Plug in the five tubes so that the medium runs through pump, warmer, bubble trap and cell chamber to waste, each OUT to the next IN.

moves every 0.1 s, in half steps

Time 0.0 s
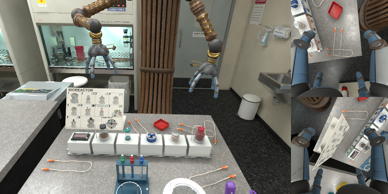C528 R429602528507599489474491404195t500390679i609500679m500609679r391500679e372523626 L599625515486599494448498585196t500610679i610500679m500390679r390500679e645572616

R502498502 L500498502
Li503500499r497500499
Li513500495r487500495
Li523500489r477500489
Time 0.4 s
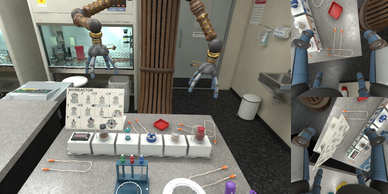C528 R429602528507599489474491404195t500390679i609500679m500609679r391500679e372523626 L599624515486599494448498585196t500610679i617500676m500390679r383500676e645572616

R500498504 Li529500483r471500483
Li523500484r477500484
hold
Li507500494r493500494
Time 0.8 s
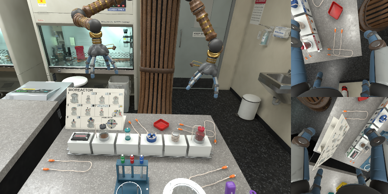C528 R429602528507599489474491404195t500390679i609500679m500609679r391500679e372523626 L599624515486599494448498585196t500610679i643500660m500390679r357500660e645572616

hold
Lt500499500m500501500
R510500505498496500500t500506500i494500500m500494500r506500500 Lt500494500m500506500
R527502510496490502500t500512500i489500500m500489500r511500500 Lt500489500m500512500
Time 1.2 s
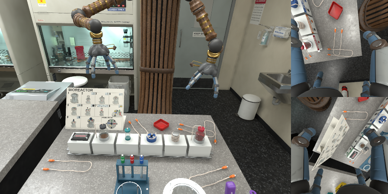C528 R431602529507599488476490403192t500394679i606500679m500606679r394500679e372523626 L599624515486599494448498585192t500606679i646500657m500394679r354500657e645572616

R543504517496482504500t500511500i489500500m500489500r511500500 Lt500489500m500512500
R553504521494474506500t500509500i489500500m500489500r511500500 Lt500491500m500511500
R557504520492468506500t500506500i489500500m500489500r511500500 Lt500494500m500511500
R555504521492466506500t500505500i489500500m500489500r511500500e503492482 Lt500495500m500511500
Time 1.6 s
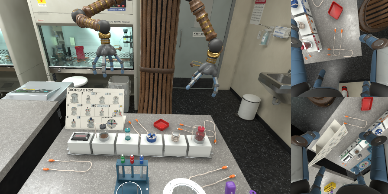C528 R442603532505599485497485401165t500406679i591500679m500591679r409500679e373524624 L599624515486599494448498585165t500594679i646500657m500409679r354500657e645572616

R553504521492466506500t500505500i489500500m500489500r511500500 Lt500495500m500511500
R549504521494466506500t500507500i489500500m500489500r511500500 Lt500493500m500511500
R547504519495466508500t500508500i489500500m500489500r511500500 Lt500492500m500511500
R545504517493466508500t500508500i489500500m500489500r511500500 Lt500492500m500511500
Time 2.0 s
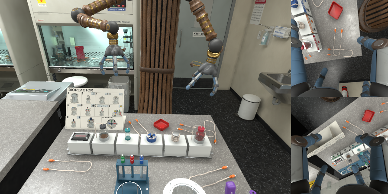C528 R453604536504598481524480405144t500415679i578500679m500578679r422500679e374522620 L599624515486599494448498585143t500585679i646500657m500423679r354500657e645572616

R543504517493466508500t500508500i489500500m500489500r511500500 Lt500492500m500512500
R541504517493466508500t500509500i489500500m500489500r511500500e506486472 Lt500492500m500512500
R541504517493466508500t500509500i488500500m500488500r512500500 Lt500492500m500512500
R541502517495468508500t500509500i488500500m500488500r512500500 Lt500492500m500512500
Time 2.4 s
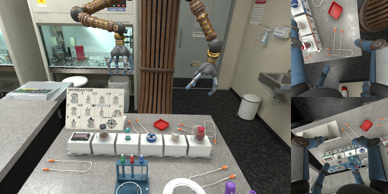C528 R462606539503597476549478416119t500426679i565500679m500565679r435500679e375520615 L599624515486599494448498585119t500575679i646500657m500437679r354500657e645572616

R539504516495468510500t500509500i488500500m500488500r512500500 Lt500492500m500512500
R539504516495466510500t500511500i487500500m500487500r513500500 Lt500490500m500512500
R539504516495466510500t500512500i487500500m500487500r513500500 Lt500489499m500513499
R537502516493468512500t500512500i493500500m500493500r507500500 Lt500488500m500513495
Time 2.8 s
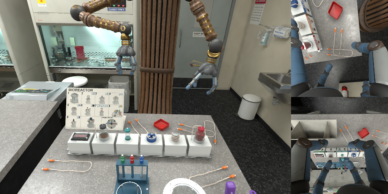C528 R471607542501596472571480433091t500439679i550500679m500550679r450500679e378517608 L599624515486599494448498585092t500563679i646500657m500451679r354500657e645572616

R537502518493468512500t500513500i494500500m500494500r506500500e519480457 Lt500488500m500512490
R537502516495466512500t500513500i496500500m500496500r504500500e521480455 Lt500488500m500511488
R537504516495468512500t500506498i490500497m500490497r510500497e525486456 Lt500488499m500512489
R537504516495468512500t500520492i469500487m500469487r531500487 Lt500488493m500511493
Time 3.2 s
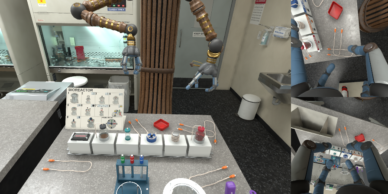C528 R479608545499595467587485454070t500452678i542500678m500542678r458500678e383514598 L599624515486599494448498585062t500548678i646500657m500467665r354500657e645572616

R537504516495468514500t500502499i498500499m500498499r502500499 Lt500488489m500504496
R537504516495468514500t500513497i486500495m500486495r514500495 L500500504t500490488m500503498
R539502516495468512500t500493504i517500506m500517506r483500506 Lt500488490m500502499
R539502518495468514500 Lt500490494m500503500
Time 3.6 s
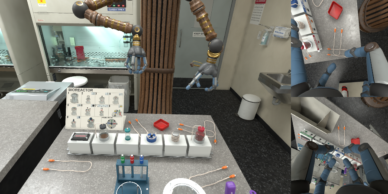C528 R487609548498593463597493478055t500460677i534500676m500535676r465500676e390511589 L599625515486599494448498585042t500532664i646500657m500471662r354500657e645572616

R537504518495468516500 Lt500495500i498500502m500506497r502500501
R537504516497468514500i506500502m500506502r494500502 Lt500492497i495500504m500520488r505500505
R539504516497468514500 Lt500504500i500500499m500500501r499500500
R541504517495468516500 Lt500502499i501500498
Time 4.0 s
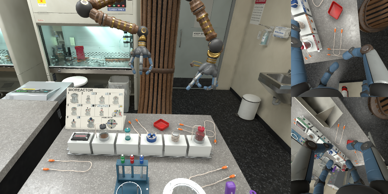C528 R496610551497591459600505503070t500455679i545500679m500545679r455500679e400509578 L599625515486599494448498585028t500529662i643500660m500481658r355500659e645572616

R543504519495468516500e561488448 Lt500499499i503500497m500492505r498500498
R543504519497470516500e565488450 Lt500497500i502500499m500495502
R545504519497470518500e569492452 Lr499500499
R547506519495470518500e575494453 Lm500498501r496500497
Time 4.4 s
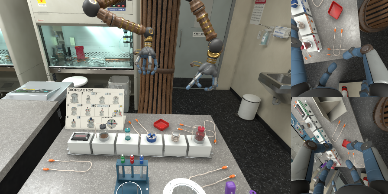C528 R506611554495589455595519526070t500455679i545500679m500545679r455500679e414507567 L599625515486599494448498585034t500527663i647500657m500474662r357500660e645572616

R547506519495470516500
R551506521497470516500 Lr498500498
R549504521497474516500
R545504521497478514500
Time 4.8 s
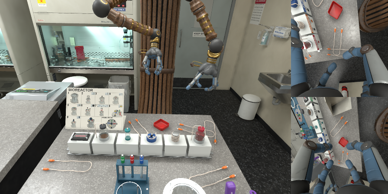C528 R517612558493587451584531545070t500455679i545500679m500545679r455500679e432507559 L599625515486599494448498585035t500527663i646500658m500473663r354500657e645572616

R537504518499484510500
R529504514499488508500
R519502509500492504500
hold
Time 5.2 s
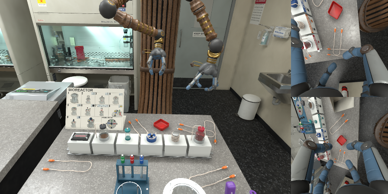C528 R523613560493587451578536551070t500455679i545500679m500545679r455500679e443509556 L599625515486599494448498585035t500527663i646500658m500473663r354500657e645572616

R498498504
hold
hold
hold
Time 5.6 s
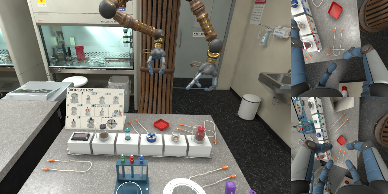C528 R523613560493587451578535551070t500455679i545500679m500545679r455500679e442509556 L599625515486599494448498585035t500527663i646500658m500473663r354500657e645572616

hold
R498498504 L498496504
hold
hold
L498498504
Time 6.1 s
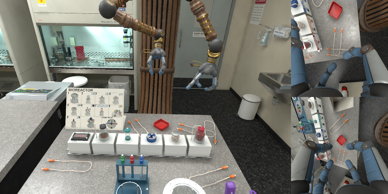C528 R523613561493587451578535551070t500455679i545500679m500545679r455500679e442509556 L599624515486599494448498585035t500527663i646500658m500473663r354500657e645572616

B500498500
B501492501
B502483503
B503475504
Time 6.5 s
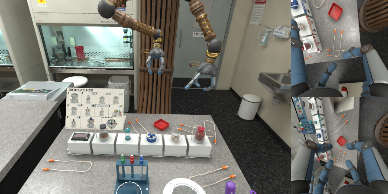C528 R520613561493587451578536552070t500455679i545500679m500545679r455500679e439509556 L596625516486599494447498585035t500527663i646500658m500473663r354500657e641572617

B504467504
B505459505
B506453507
B507448508
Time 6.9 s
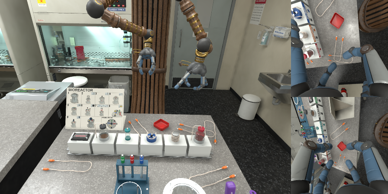C528 R502613561494587451577535553070t500455679i545500679m500545679r455500679e423508555 L579624517486599494446498584035t500527663i646500658m500473663r354500657e624572618

B508443508
B508439509
B508436509
B508433509
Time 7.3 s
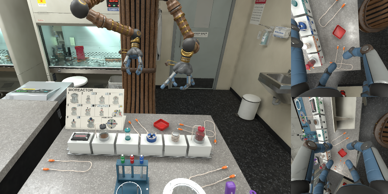C528 R477613560495587450576535555070t500455679i545500679m500545679r455500679e400509552 L556625518487599493444498583035t500527663i646500658m500473663r354500657e599572621

R496498504 B509432509
B509432510
B509432510
B508434509
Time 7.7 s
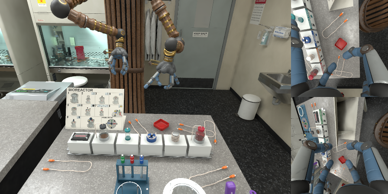C528 R450613558497587450574535557070t500455679i545500679m500545679r455500679e373509548 L529624519487599493441498581035t500527663i646500658m500473663r354500657e570572623

B508437509
B508441508
B507446508
B506452507
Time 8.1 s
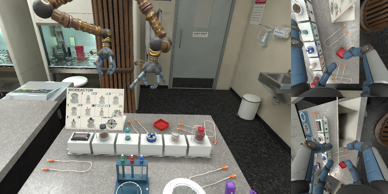C528 R429613556498587450573535559070t500455679i545500679m500545679r455500679e350509543 L509624519487599493439498579035t500527663i646500658m500473663r354500657e545572624

B505458506
B504464505
B504471504
B503479503
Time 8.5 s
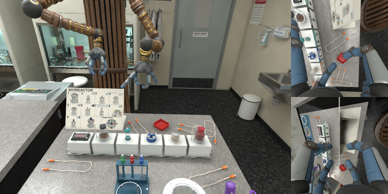C528 R413613555499587450572535560070t500455679i545500679m500545679r455500679e335509541 L494624518487599492438498578035t500527663i646500658m500473663r354500657e529572624

B502488502
hold
hold
hold
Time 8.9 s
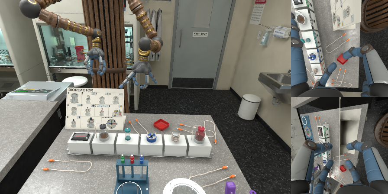C528 R412613554499587450571535561070t500455679i545500679m500545679r455500679e333509540 L493624518487599493438498578035t500527663i646500658m500473663r354500657e526572624

hold
hold
hold
hold
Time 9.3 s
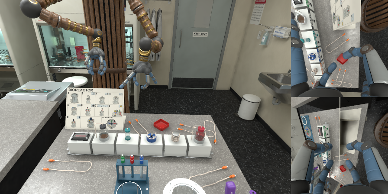C528 R412613554499587450571535560070t500455679i545500679m500545679r455500679e333509540 L494624518487599492438498578035t500527663i646500658m500473663r354500657e526572624

hold
hold
hold
R500512494
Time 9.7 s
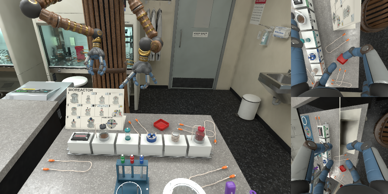C528 R412613554499587450571535561070t500455679i545500679m500545679r455500679e333509540 L493624518487599493438498578035t500527663i646500658m500473663r354500657e526572624

R497530486
R495546478
R494554472
R496552472 L496498502
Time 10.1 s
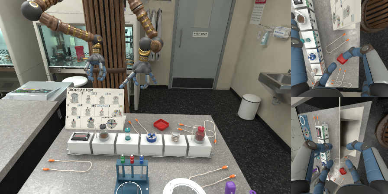C528 R412624548499587450571536560070t500455679i545500679m500545679r455500679e332513541 L493624518487599493438498578035t500527663i646500658m500473663r354500657e526572624

R499544478500502498500
R499534484e504512504
R497524490498500500500
R498510496
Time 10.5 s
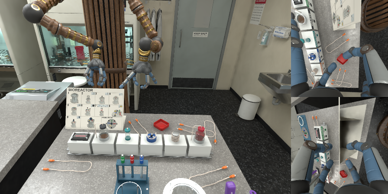C528 R412631544499586450572536560070t500455679i545500679m500545679r455500679e333516542 L493624518487599493438498578035t500527663i646500658m500473663r354500657e526572624

hold
hold
hold
hold
R498500502
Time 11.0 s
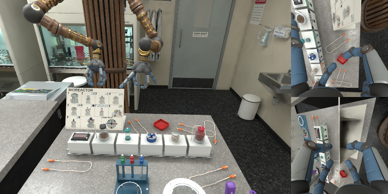C528 R412631544499586450572536560070t500455679i545500679m500545679r455500679e333516542 L493624518487599493438498578035t500527663i646500658m500473663r354500657e526572624

hold
R498500502
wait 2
R496512494t500502500i497500500m500497500r503500500
R497526486t500505500i495500500m500495500r505500500
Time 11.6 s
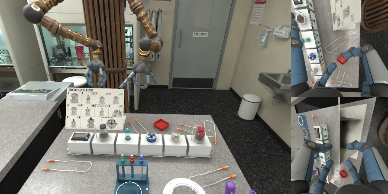C528 R412632544499586450572536560070t500455679i545500679m500545679r455500679e333517542 L493624518487599493438498578035t500527663i646500658m500473663r354500657e526572624

R497534482i495500500m500495500r505500500
R497534482t500505500i495500500m500495500r505500500
R497530484t500504500i495500500m500495500r505500500
R497526486t500504500i495500500m500495500r505500500
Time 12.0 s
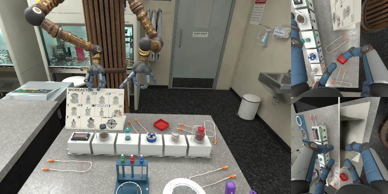C528 R412640539499586450572536560057t500462679i538500679m500538679r462500679e333520544 L493624518487599493438498578035t500527663i646500658m500473663r354500657e526572624

R497518490t500504500i495500500m500495500r505500500
R498510496t500504500i495500500m500495500r505500500
R498504500t500504500i495500500m500495500r505500500
Rt500504500i495500500m500495500r505500500
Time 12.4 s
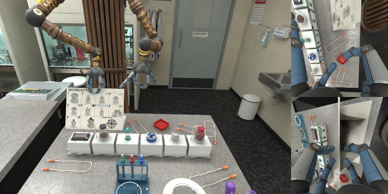C528 R412643537499586450572536560046t500467679i532500679m500532679r468500679e333522544 L493624518487599492438498578035t500527663i646500658m500473663r354500657e526572624

Rt500504500i494500500m500494500r506500500
Rt500504500i494500500m500494500r506500500
Rt500504501i494500500m500494500r506500500
Rt500504501i494500500m500494500r506500500
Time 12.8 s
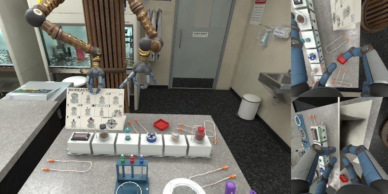C528 R412643537499586450572536560036t500471679i527500679m500527679r473500679e333522544 L493624518487599493438498578035t500527663i646500658m500473663r354500657e526572624

Rt500505500i494500500m500494500r506500500
Rt500506499i494500499m500494499r506500499
Rt500506499i494500499m500494499r506500499
Rt500505500i494500500m500494500r506500500
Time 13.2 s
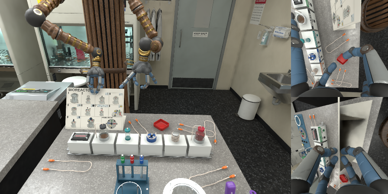C528 R412643537499586450572536560021t500478679i519500679m500519679r481500679e333522544 L493624518487599493438498578035t500527663i646500658m500473663r354500657e526572624

Rt500505500i495500500m500495500r505500500
Rt500505500i495500500m500495500r505500500
Rt500505500i494500500m500494500r501500500
Rt500505500i495500500m500495500r500500499
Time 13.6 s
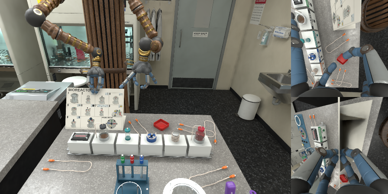C528 R412643537499586450572536560011t500483679i514500679m500514679r485500680e333522544 L493624518487599493438498578035t500527663i646500658m500473663r354500657e526572624

Rt500501500i498500499m500498499r502500499
R498500502t500505496i492500494m500491494r511501494
Rt500510493i484500489m500484489r519501490
Rt500514491i479500486m500479486r522501487
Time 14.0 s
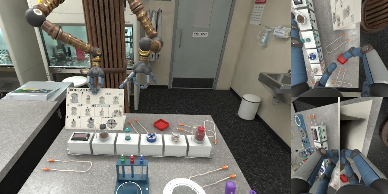C528 R412643537499586450572536560006t500486678i512500678m500511678r487499678e333522544 L493624518487599493438498578035t500527663i646500658m500473663r354500657e526572624

Rt500510494i483500490m499483490r516502491
Rt500507496i486500492m499487492r512502494
hold
Ri486499492m499486492r511503494
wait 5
R496496502
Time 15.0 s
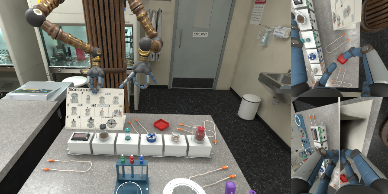C528 R412643537499586450572536560005t500487677i512500678m501511678r488499678e333522544 L493624518487599493438498578035t500527663i646500658m500473663r354500657e526572624

hold
R498498502i485499491r511504493
hold
R498496502
R498480502
R498460502e497472490
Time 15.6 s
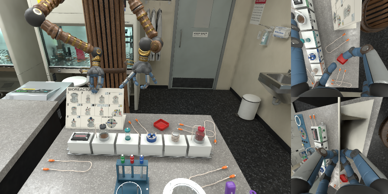C528 R412642537499586450572536560005t500487677i512500678m501511678r488499678e333521544 L493624518487599493438498578035t500527663i646500658m500473663r354500657e526572624

R498436502m499486491r511505494e493456484
R500416504t501508496i484498491m499485491r512505493e487446483
R498402504t501510494i482498489m498483489r515505491e483438483
R498392502t501511494i480498488m499481488r517505490e483428483
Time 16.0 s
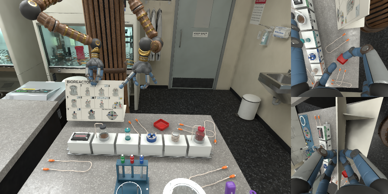C528 R412624538499587450572535560005t500487678i511500678m501511678r488499678e330509540 L493624518487599493438498578035t500527663i646500658m500473663r354500657e526572624

R494390500t501511493i480498487m499480487r518505489e481430487
R490392501t501511493e477428489
R476396498t501511493e464424494
R457402491e444420501
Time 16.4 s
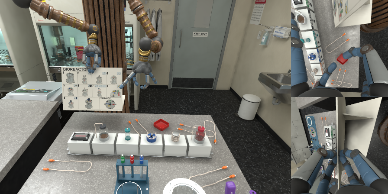C528 R410601537499587450572535560004t500487677i511500678m501511678r489499678e324493538 L493625518487599493438498578035t500527663i646500658m500473663r354500657e526572624

R435420486r517506489e423428513
R415440481e411432524
R400464478e402440534 Le500496494
R394482477e400452542
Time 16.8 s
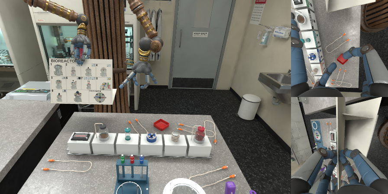C528 R393588532499587450572535560004t500487677i511500678m501511678r489499678e305478543 L493624518487599492438498578035t500527663i646500658m500473663r354500657e526572624

R394494477e403460548
R394496477e405458554
R394498477t501511494i480497487m498480487r517507490e413458557
R394496479500502500500e422458561
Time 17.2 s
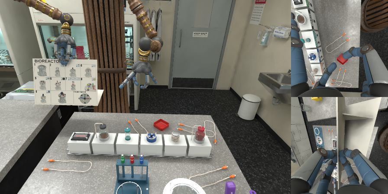C528 R372587527499587450572535560004t500487677i511500678m501511678r489499678e283469555 L493624518487599492438498578035t500527663i646500658m500473663r354500657e526572624

R394496479500510500500
R396496476500518502500
R396498476502526502500
R398498476502532502500e464478538
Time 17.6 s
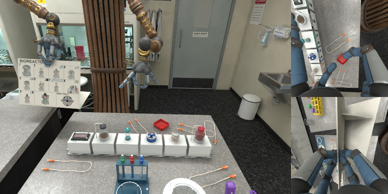C528 R349587521494587451577535553004t500487678i511500678m501511678r489499678e269462567 L493624518487599492438498578035t500527663i646500658m500473663r354500657e526572624

R404496478500534502500e476484530
R409496480500536504500e479492523
R413496479498536504500e483498519
R417498481498536504500e487500515
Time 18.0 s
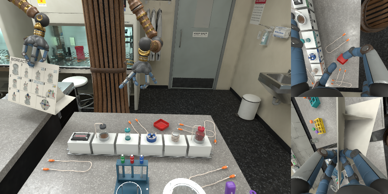C528 R327587516480587456588536531004t500487678i511500678m501511678r489499678e263460574 L493624518487599493438498578035t500527663i646500658m500473663r354500657e526572624

R419496481496536504500e489504513
R421496481496536504500e493506508
R419498483494536506500t501511493r517508489e492508506
R417500481492536506500e494514504
